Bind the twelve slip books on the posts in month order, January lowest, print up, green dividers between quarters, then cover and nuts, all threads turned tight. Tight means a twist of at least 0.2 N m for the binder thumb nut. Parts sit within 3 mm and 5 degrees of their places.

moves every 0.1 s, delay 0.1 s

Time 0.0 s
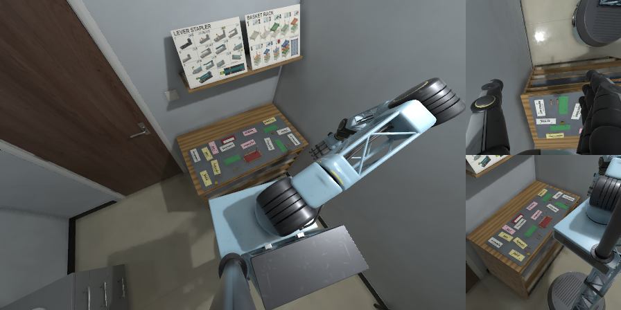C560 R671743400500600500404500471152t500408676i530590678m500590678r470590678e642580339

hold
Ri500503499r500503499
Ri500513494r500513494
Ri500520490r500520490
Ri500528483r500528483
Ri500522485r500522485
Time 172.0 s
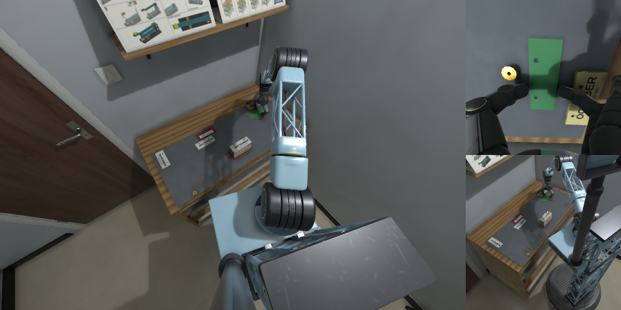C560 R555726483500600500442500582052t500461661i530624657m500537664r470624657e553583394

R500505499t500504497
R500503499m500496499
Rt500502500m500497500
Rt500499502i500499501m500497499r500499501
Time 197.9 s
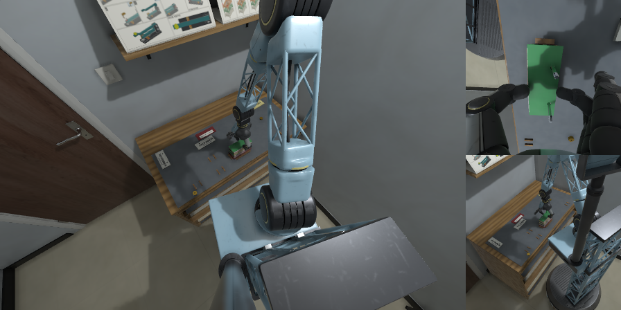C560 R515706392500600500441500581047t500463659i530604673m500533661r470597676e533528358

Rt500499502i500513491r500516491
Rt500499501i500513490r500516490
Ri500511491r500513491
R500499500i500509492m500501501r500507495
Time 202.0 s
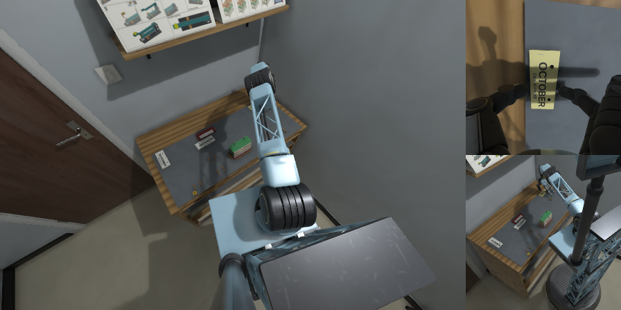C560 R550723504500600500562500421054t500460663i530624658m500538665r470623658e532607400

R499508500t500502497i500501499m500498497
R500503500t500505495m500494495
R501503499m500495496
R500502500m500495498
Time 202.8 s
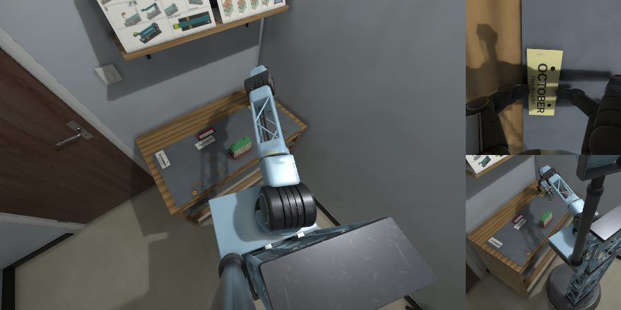C560 R550727504500600500562500421046t500463659i530623659m500533660r470625657e532611400

R500496500i500492506m500495498r500493506
R500489499i500494505r500492506
R499472497500497500500t500504498i500492505m500495499r500492506
R497457492501493500500t500505497i500492505m500494499r500492506
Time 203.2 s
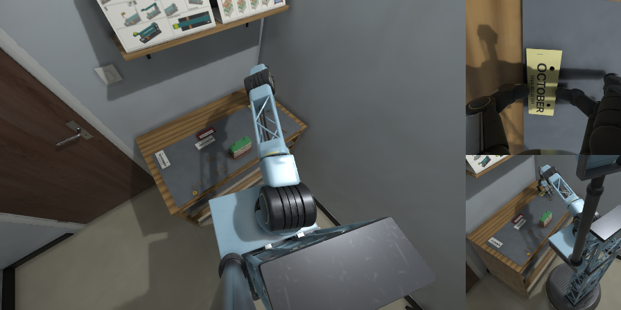C560 R550724503500600500562500422046t500463661i530615665m500532660r470615665e531609400

R494451482500485500500i500493505r500492505e479448487
R491453472499478499500i500492505r500492505e473443481
R489457466499473499500i500492505r500493504e478440478
R488461461499470500500i500496502r500493504e486439475
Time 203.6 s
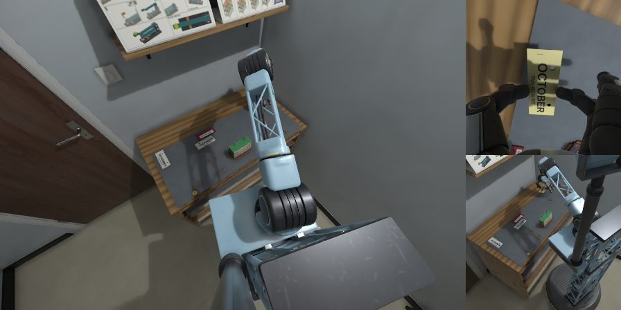C560 R547704495500600501580500440046t500463660i530605672m500532661r470606671e524587395

R488465459499468500500i500497502r500494503
R486472455499464500500
R483480449499460499500i500497501r500496502
R482488443499456499500i500499500r500496502
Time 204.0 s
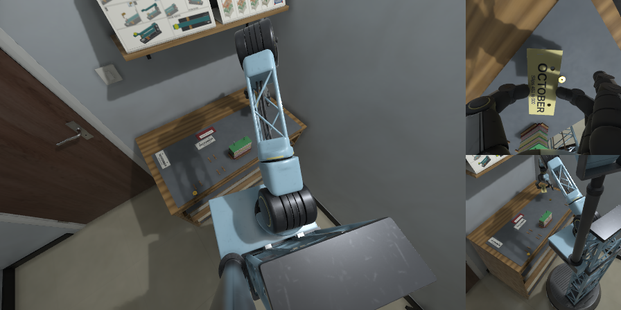C560 R542691476500600501599500486046t500463660i530601674m500532661r470599674e520562383

R480494440499452500500
R480499438498451500500i500497501r500497501
R481500437498451500500
R480501437499451500500
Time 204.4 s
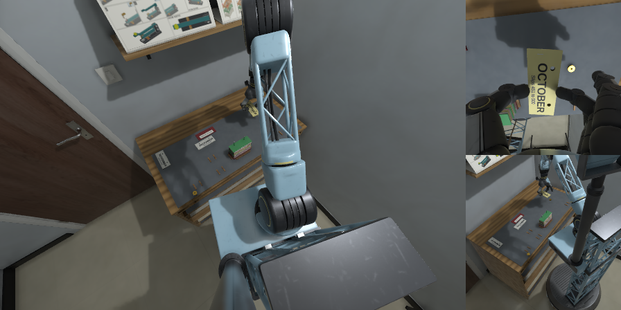C560 R533689451500600501584499554046t500463660i530598675m500532661r470595676e522542369

R480501437499451500500i500497501
R480502438499450500500
R480502438498450500500
R480502438498451500500
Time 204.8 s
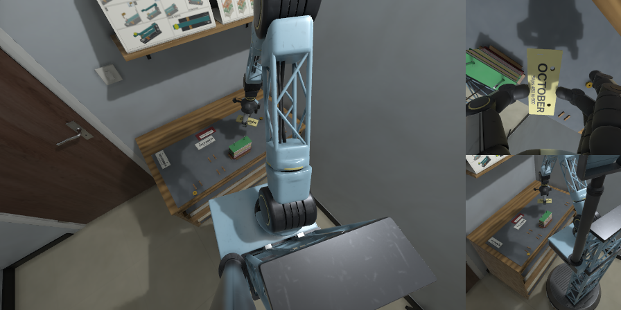C560 R525690424500600501525499597046t500463660i530595676m500532661r470594676e528528357

R481501439499453500500
R482501444499456500500
R485501454499464500500
R490502467499474500500
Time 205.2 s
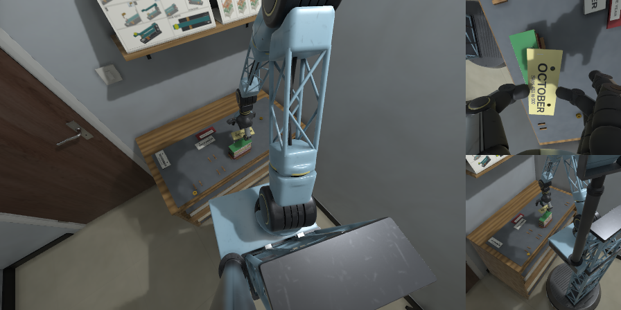C560 R517691399500600501458499591046t500463660i530594676m500532661r470594676e532520347

R495501482499486500500
R498500493499495500500
R499500499499499500500
hold
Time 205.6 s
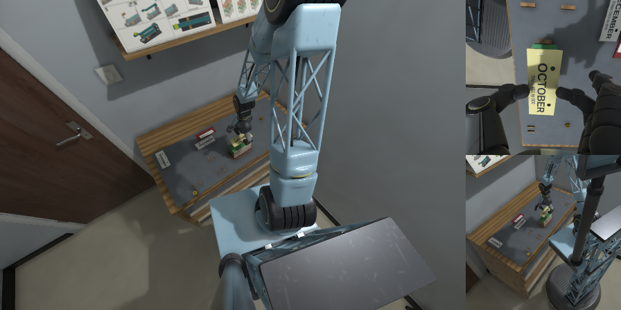C560 R515691392501600501442500581046t500463660i530594676m500532661r470594676e532518344

hold
hold
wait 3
R500501500
R500503500
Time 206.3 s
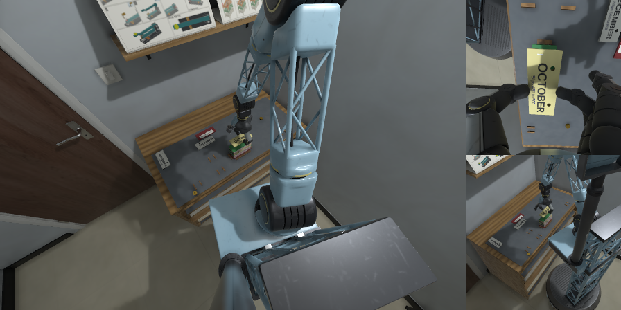C560 R515691392500600500442500581046t500463660i530594676m500532661r470594676e532518344

R500504500
R500505500
R500507500
R500508500
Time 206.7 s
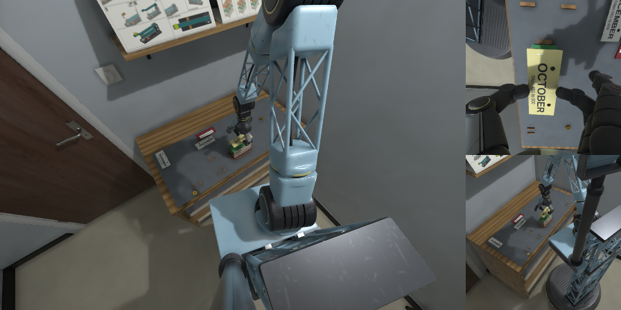C560 R514693392500600500442500581046t500463660i530594676m500532661r470594676e532519346

R500508500
R500509500
R500516500
R500522500
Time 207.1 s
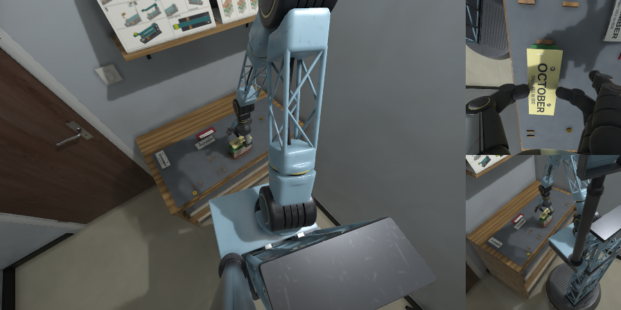C560 R514697392500600500442500581046t500463660i530594676m500532661r470594676e531522349

R500519500
R500511500t500503498m500495499
Rt500501500m500498500
Rt500500501m500501500
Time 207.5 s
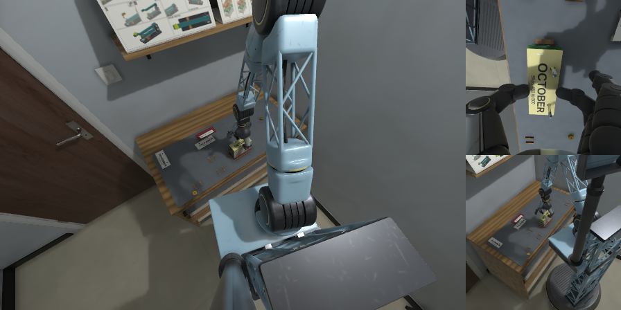C560 R514704392500600500442500581046t500463660i530594676m500533661r470594676e529526355

Rt500499502
R500498499t500498502
Rt500496505i500511494m500505504r500511494
Rt500498502i500520489r500519489
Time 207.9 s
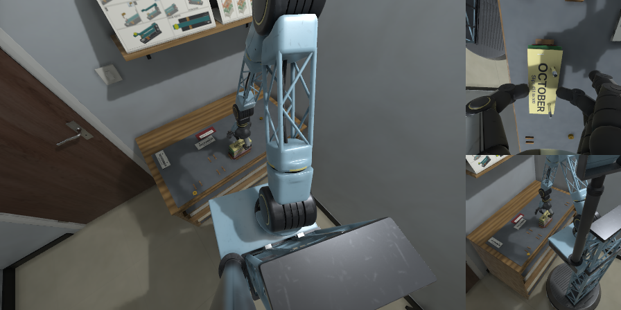C560 R514704392500600500442500581049t500461663i530596675m500534662r470596675e529526355

Rt500500499i500520488r500520488
Rt500501498i500518488r500518488
Rt500500499i500512491r500513491
R500495500i500508493r500508493
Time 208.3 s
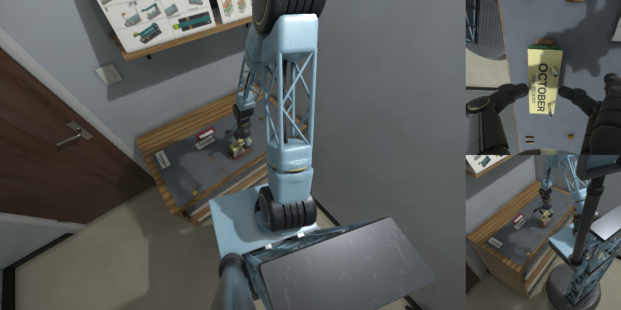C560 R514704392500600500442500581053t500461663i530618662m500538665r470618662e529526355

R498488500i500504496r500504496
R491477499500503500500r500502498
R482471497500507500500i500502499
R466477495500512500500
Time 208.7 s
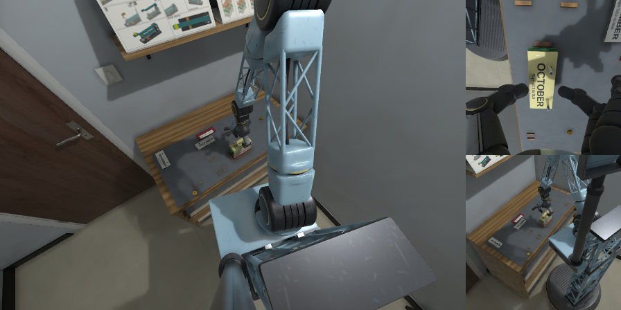C560 R512697392500600501444500583054t500461663i530624657m500538665r470624657e529523350

R453488494499516500500
R446497494499518500500
R445500493500519500500
R446500492500519500500
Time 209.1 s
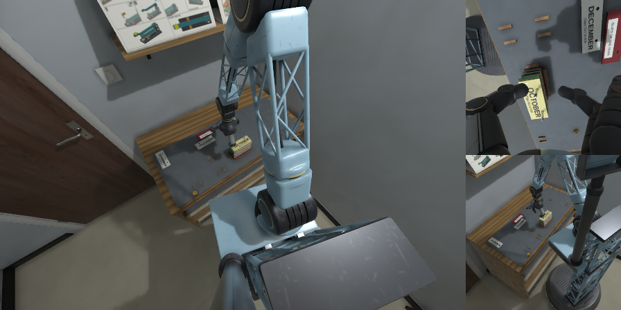C560 R492692389500600500466500594054t500461663i530625657m500538665r470624657e518520343

R444499492500519500500
R442500492501520500500
R442501491501520500500
R440502491500520501500
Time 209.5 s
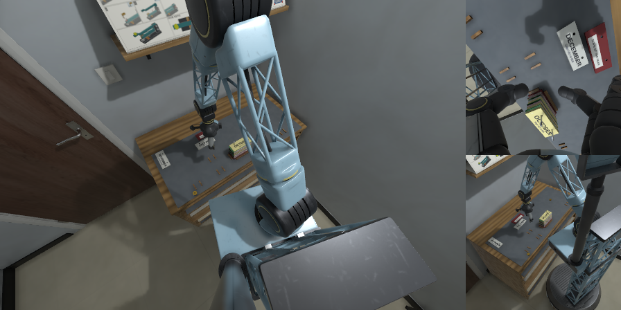C560 R468692385501600500495500600054t500461663i530625657m500538665r470624657e500522337

R439505492500521501500e463514489
R438509492500522500500
R438513491501522500500
R438516491501521501500
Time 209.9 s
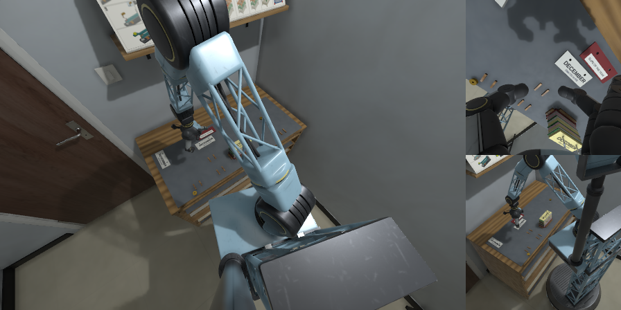C560 R441695382501600500527500596054t500461663i530625657m500538665r470624657e482528332

R438518492501521501500
R438518492500522501500
R438517491500522501500
R439517491501521501500
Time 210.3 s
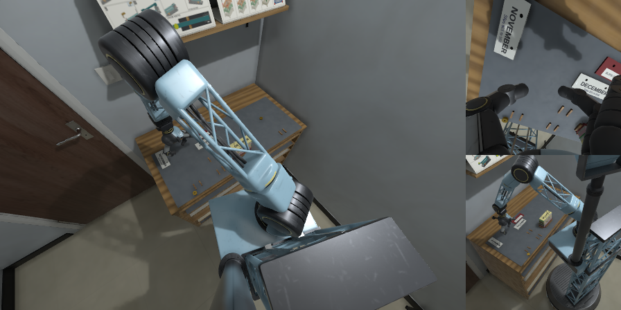C560 R415702378501600499557500582054t500461663i530625657m500538665r470624657e463540326

R440517491501520501500
R446516492501519501500
R457514495501515500500
R471510496500510501500
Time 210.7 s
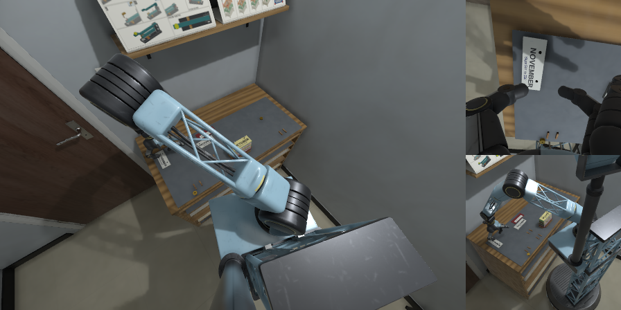C560 R391709374501600500578499562054t500461663i530625657m500538665r470624657e447554318

R485505498500505501500
R496501500
hold
hold
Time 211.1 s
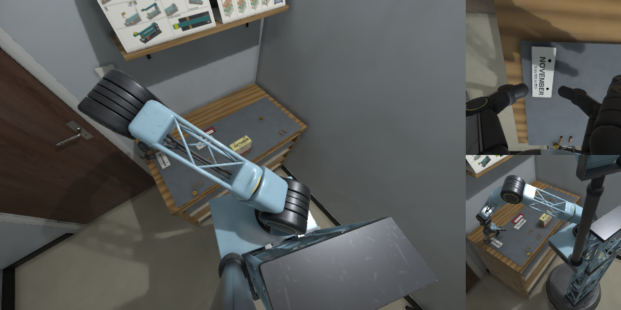C560 R385711373501600500582499557054t500461663i530625657m500538665r470624657e442560316

hold
hold
R500500500
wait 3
R501502500
R500507500
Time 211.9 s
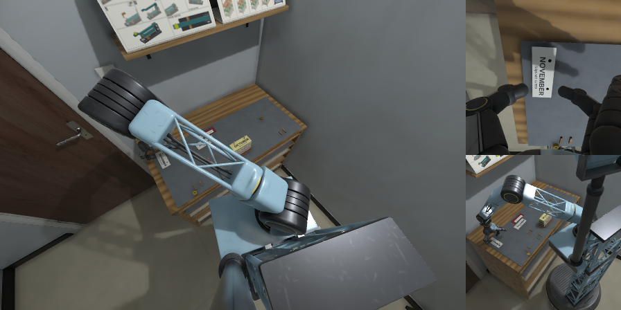C560 R385712373500600500582500557054t500461663i530625657m500538665r470624657e442560316

R500516500
R499524500
R500528500
R500527500
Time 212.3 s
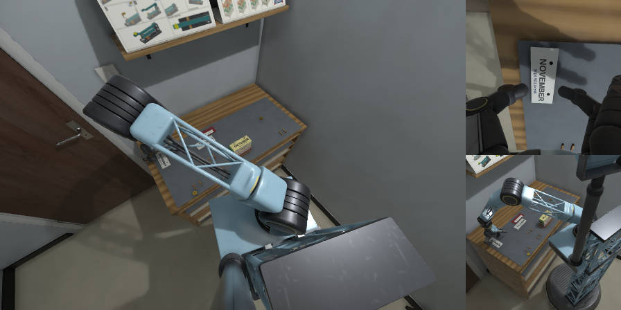C560 R384721373501600500582500557054t500461663i530625657m500538665r470624657e439567318

R501519500
R501510500t500501497m500498497
R500505500t500505495m500495495
R500504500
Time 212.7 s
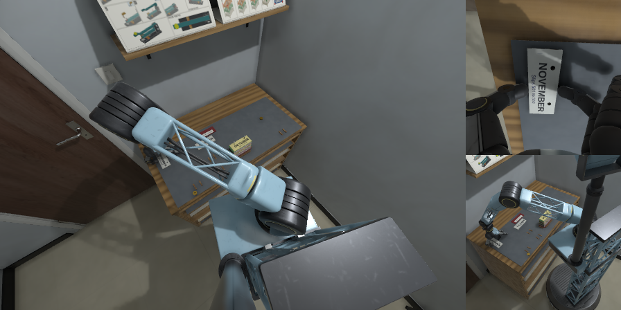C560 R384726373501600500582500557052t500461661i530625657m500536663r470624657e438570319

Rm500496498
Rt500498503m500499500
Rt500499504i500498502m500496500r500497503
Rt500500503i500494505m500496499r500493506
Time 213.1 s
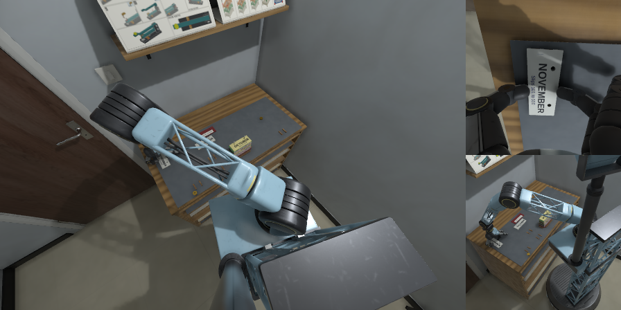C560 R384727373500600500582500557047t500463659i530625657m500534661r470624657e437571320

R500500500t500503500i500492507m500495498r500493506
R500496500t500504496i500492506m500495498r500492506
R501489500i500493505r500492506
R504472500500499500500i500495504m500495498r500492506
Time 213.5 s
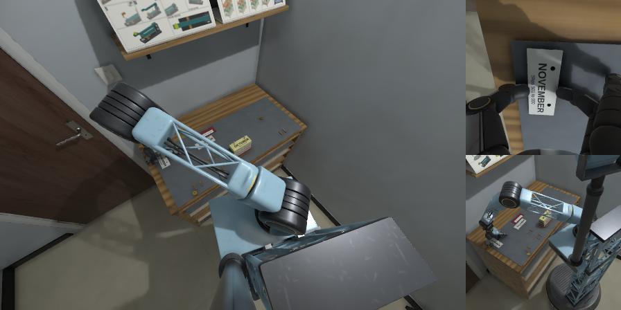C560 R384726373500600500582500557046t500463660i530616664m500533660r470616664e438570319

R509457501500497500500t500504498i500492505m500494498r500492505
R522447504500492500500i500492505r500492505
R537446505500487500500i500494504r500492505
R550447508500483500500i500493504r500492505
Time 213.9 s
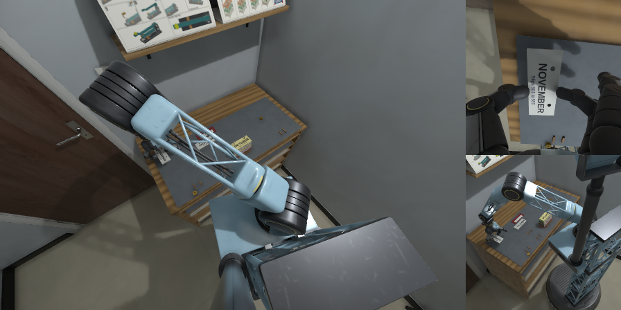C560 R391708374500600500577500564046t500463658i530607670m500533660r470606671e445557318

R559451508500480499500
R563465509499478499500
R565479509499478499500i500496502
R566491510499478499500
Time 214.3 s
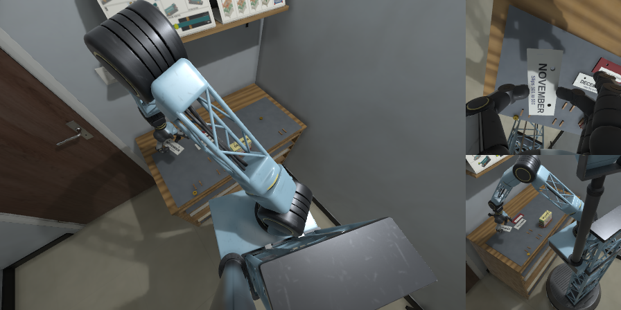C560 R416690378499600501555500584046t500463658i530601674m500533660r470600675e464536320

R566497509499477499500
R566500509499477499500i500497501
R566500509500478499500
R565500509500478499500
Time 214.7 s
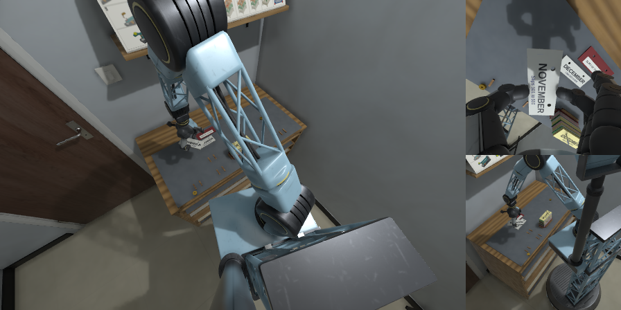C560 R444689382500600500524500597046t500463658i530597675m500533660r470599675e482526327

R563501508500478499500i500498501
R561502509499479499500
R560502508499480500500
R558501508500480500500
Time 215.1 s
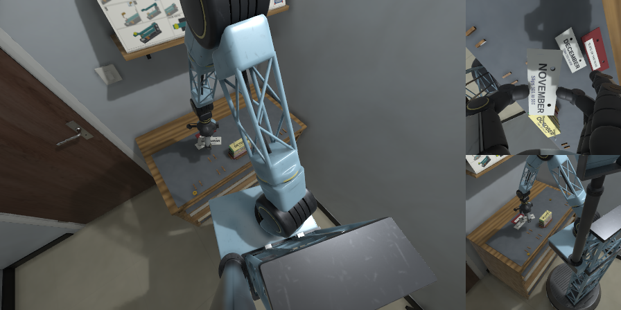C560 R470690386500600500491500600046t500463658i530595676m500533660r470599675e498521335

R556501508500481499500
R554501507499482499500
R553502507499482499500
R553501507500482500500
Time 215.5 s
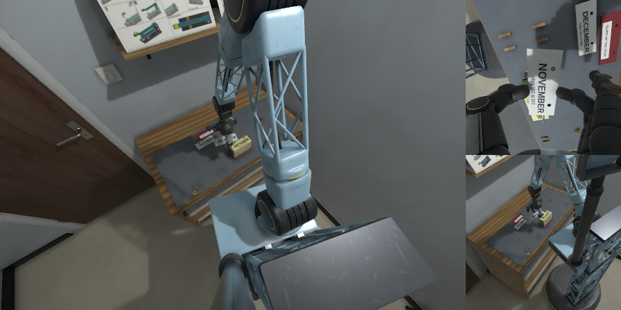C560 R494690389500600500464500593046t500463658i530595676m500533660r470599675e515519340

R547501506500484500500
R539501505500487499500
R525501504500492499500
R512500502500496500500
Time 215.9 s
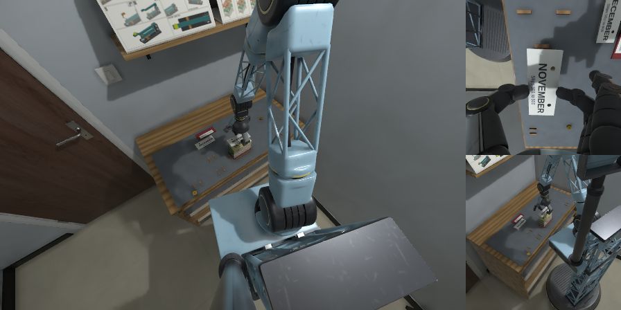C560 R513691391500600500444500583046t500463658i530595676m500533660r470599675e529518343

R504500501
hold
hold
hold
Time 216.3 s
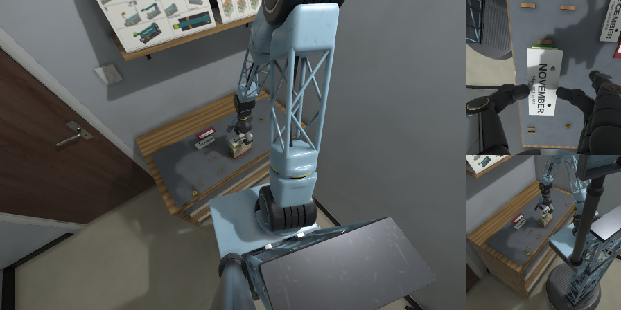C560 R515691392500600500442500582046t500463658i530595676m500533660r470599675e532518344

hold
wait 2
R500501500500499500500
R500503500
R500505500
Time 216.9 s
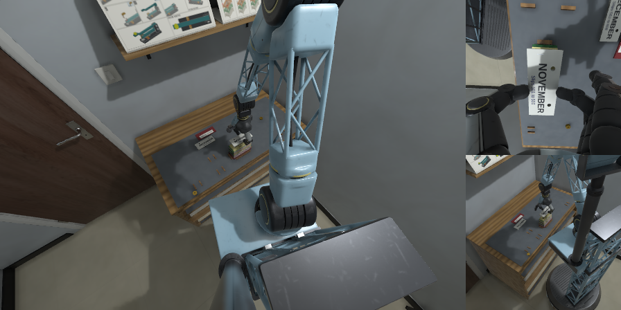C560 R515691392500600500442500581046t500463658i530595676m500533660r470599675e531518344

R500506500
R500506500
R500507500
R500507499
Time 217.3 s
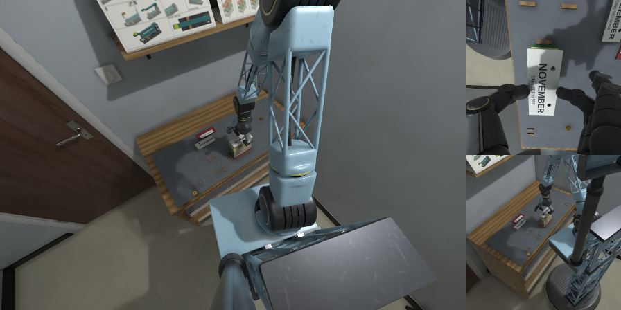C560 R515694392500600500442500581046t500463658i530595676m500533660r470599675e531520346

R500508500
R500512500
R500517500
R500515500
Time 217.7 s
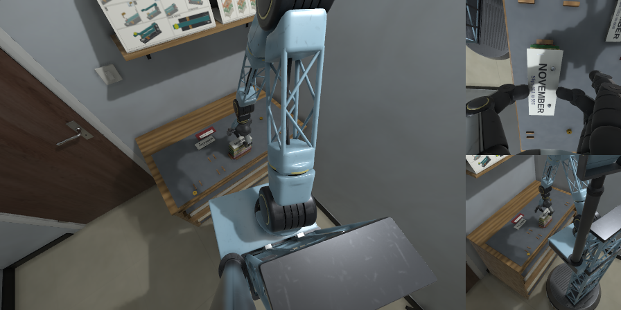C560 R514699392500600500442500581046t500463658i530595676m500533660r470599675e530522350

R500509500t500503499m500495498
Rt500501500m500498500
Rt500500501m500501500
Rt500499501
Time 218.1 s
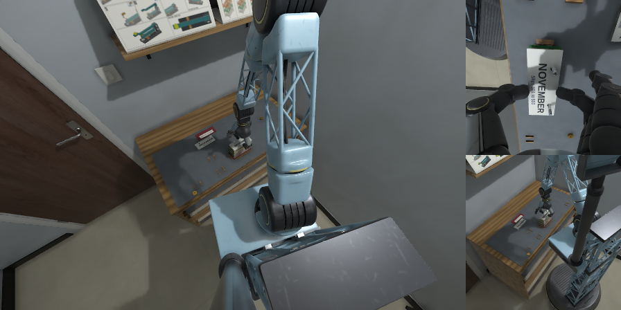C560 R515702392500600500441500581046t500463659i530595676m500533661r470599675e528525353

R500498500t500499502m500502500
Rt500497504i500510495m500505504r500508495
Rt500499502i500517491m500504504r500515491
Rt500499501i500519489r500516490
